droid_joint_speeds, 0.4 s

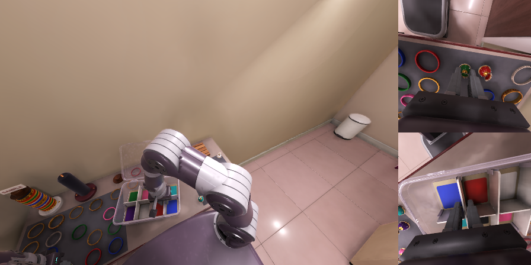R joints -40 20 39 104 0 18 57, 308 18 891, 0 0 -100, 30 95 0, 17. L joints 53 29 23 117 0 12 -54, 245 436 884, -1 -1 -100, 2 100 -1, 19. Torso joints 735. Base. Camera 14 -34 1615, 64 -32 -70, -44 -90 0

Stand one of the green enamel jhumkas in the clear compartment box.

[0.00, -0.01, -0.01, 0.01, 0.00, 0.01, -0.01, 0.82, 0.00, -0.02, -0.01, 0.01, 0.00, 0.02, 0.00, 1.00, 0.001, 0.000, 0.000, 0.000]
